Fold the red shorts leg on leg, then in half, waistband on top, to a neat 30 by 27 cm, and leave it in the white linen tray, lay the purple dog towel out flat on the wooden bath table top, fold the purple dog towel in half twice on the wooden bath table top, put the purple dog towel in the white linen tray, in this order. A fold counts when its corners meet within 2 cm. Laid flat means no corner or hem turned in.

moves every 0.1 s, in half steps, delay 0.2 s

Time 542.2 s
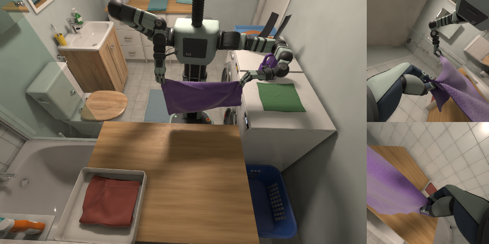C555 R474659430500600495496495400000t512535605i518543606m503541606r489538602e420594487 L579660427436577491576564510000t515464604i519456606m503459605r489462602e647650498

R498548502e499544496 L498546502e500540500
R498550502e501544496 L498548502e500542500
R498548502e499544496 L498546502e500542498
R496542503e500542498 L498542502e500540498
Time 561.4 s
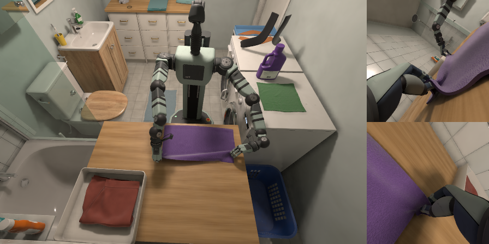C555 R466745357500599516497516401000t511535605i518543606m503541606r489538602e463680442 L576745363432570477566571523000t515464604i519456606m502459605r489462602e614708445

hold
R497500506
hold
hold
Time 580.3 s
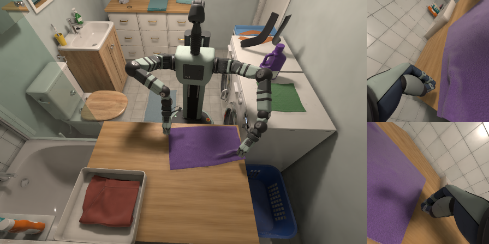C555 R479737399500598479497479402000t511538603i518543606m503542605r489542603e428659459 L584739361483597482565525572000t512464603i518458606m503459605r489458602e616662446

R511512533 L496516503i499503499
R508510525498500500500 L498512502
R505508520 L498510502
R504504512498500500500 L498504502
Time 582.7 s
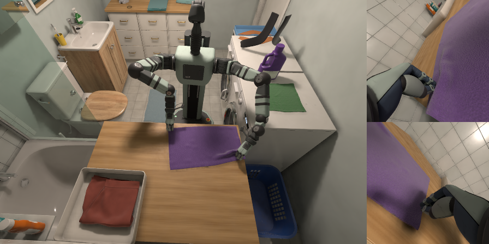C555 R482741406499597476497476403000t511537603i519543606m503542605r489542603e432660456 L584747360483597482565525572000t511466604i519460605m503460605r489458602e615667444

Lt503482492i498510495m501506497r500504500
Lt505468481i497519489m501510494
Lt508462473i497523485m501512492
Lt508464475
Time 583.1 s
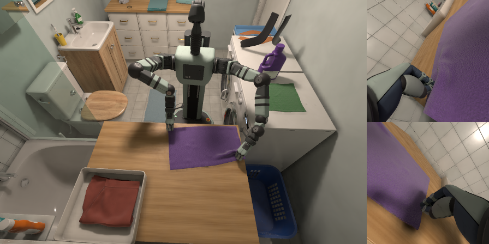C555 R482741406499597476497476403000t511537603i519543606m503542605r489542603e432660456 L584748360483597482565525572000t511463602i518463604m504461605r489460602e615668444

Lt508466476
Li497520487
hold
L498502502
L498504502m501513492
L498504502
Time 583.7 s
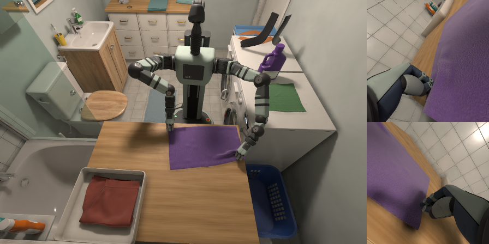C555 R482741406499597476497476403000t511537603i519543606m503542605r489542603e432660456 L584748360483597482565525572000t511459602i518464603m504460605r489462602e615668444

Lt508467476
Lm501513493
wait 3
L500504498t508467475
L499504494500498500500
L497504492
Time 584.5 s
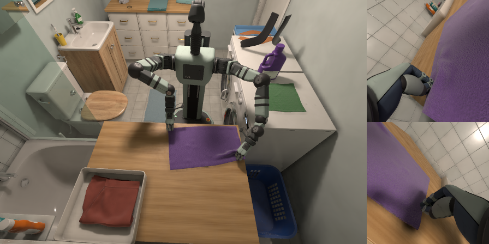C555 R482741407499597476497476403000t511537603i519543606m503542605r489542603e432660456 L584748360483597481565525572000t511459602i518464603m504460605r489462602e615669443

L497504490500498500500
L498504488500496500500
L498504488
L498504488500498500500
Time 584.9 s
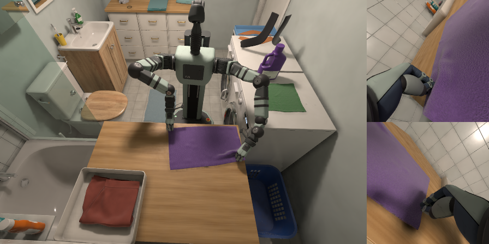C555 R482741407499597476497476403000t511537603i519543606m503542605r489542603e432660456 L583748358483597481564525573000t511459602i518464603m504460605r489462602e613670442

L498504488500498500500
L498504488500496502500
L496504488500496502500i497521486
L498504488498496500500
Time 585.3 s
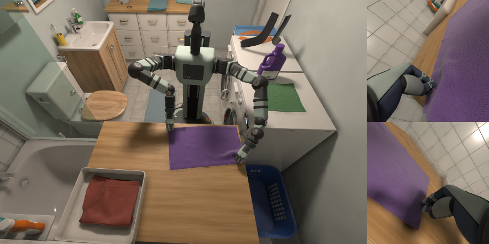C555 R482741407499597476497476403000t511537603i519543606m503542605r489542603e432660456 L583748355483597480563526574000t511459602i518464603m504460605r489462602e612671441

L498504488
L498504488500498500500
L498504488500496500500
L498504488
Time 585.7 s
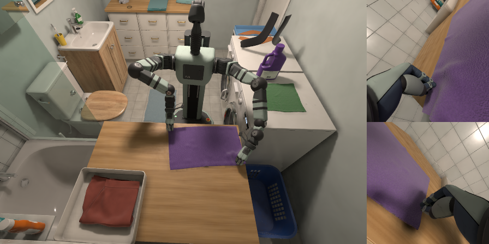C555 R482741407499597476497476403000t511537603i519543606m503542605r489542603e432660456 L582748352483596479561527575000t511459602i517464603m504460605r489462602e610673439

L497504490500498500500
L497504492
L499504494500498500500
L499504496
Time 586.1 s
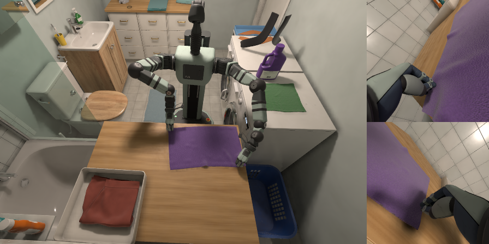C555 R482741407499597476497476403000t511537603i519543606m503542605r489542603e432660456 L582748349483596478559527576000t511459602i517464603m504460605r489462602e609675438

L500504498
hold
hold
hold
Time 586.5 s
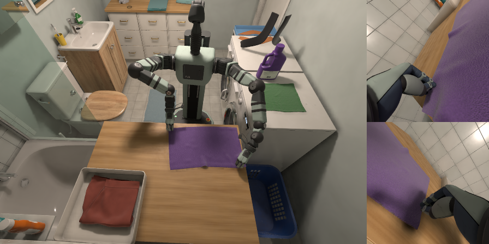C555 R482741407499597476497476403000t511537603i519543606m503542605r489542603e432660456 L582748348484596478559527576000t511459602i517464603m504460605r489462602e608675438

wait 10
R500500498
R501500492
R502500488
R504500483
R505502479
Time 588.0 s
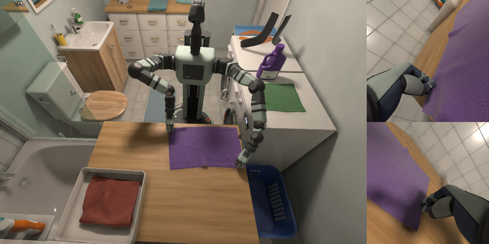C555 R482741405499597476497476403000t511537603i519543606m503542605r489542603e432660456 L582748348484596478559527576000t511459602i517464603m504460605r489462602e608675438

R505504477
R503506477
R503506477
R503504477
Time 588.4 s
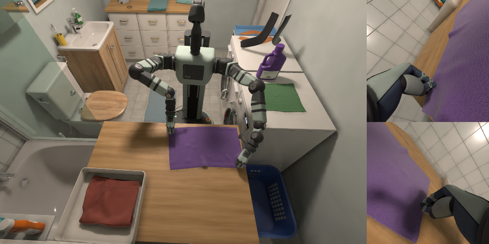C555 R483742400499597476497476403000t511537603i519543606m503542605r489542603e433661455 L582748348484596478559528576000t511459602i517464603m504460605r489462602e608675438

R503504477
R503506475
R503508475e499518494
R501508476
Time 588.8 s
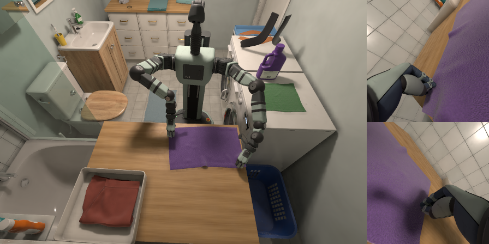C555 R484743394499597476497476403000t511537603i519543606m503542605r489542603e434663454 L582748348484596478559528576000t511459602i517464603m504460605r489462602e608675438

R499508478i500497499
R500512484
R501514492
R501512496i499498499
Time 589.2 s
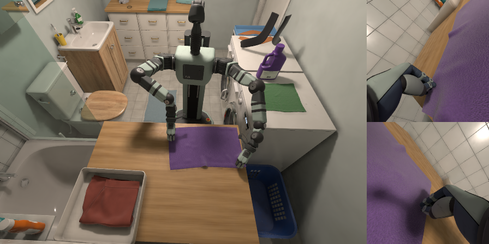C555 R484746389499597475497475403000t512537603i519542606m503542605r489542603e435666452 L582748348484596478559527576000t511459602i517464603m504460605r489462602e608675438

R500508500i499497499r500497500
Rt503517492i498489495m501495497r500496500
R498504500t505531481i497480489m501491494
Rt508537474i495476485m501488493
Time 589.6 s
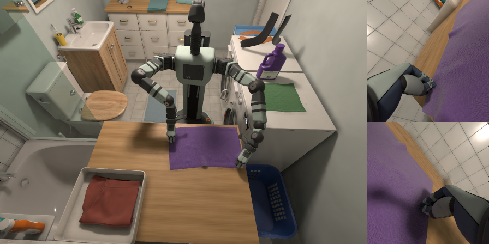C555 R484747388499597475497475403000t511538603i520541605m503541605r489540603e435667452 L582748348484596478559528576000t511459602i517464603m504460605r489462602e608675438

Rt507533476i495480487
Ri496479486
Rt507530477
R498504502502500500500t507529477
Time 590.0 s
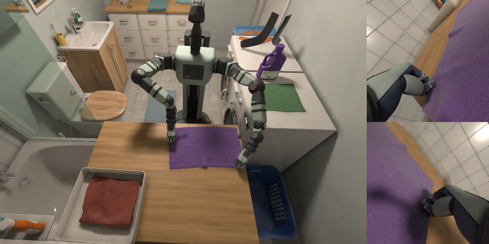C555 R484747388499597475497475403000t512545601i518538604m504541604r489539603e435667452 L582748348483596478559528576000t511459602i517464603m504460605r489462602e608675438

R498506502i497479487
R499508504
hold
hold
Rt507528478
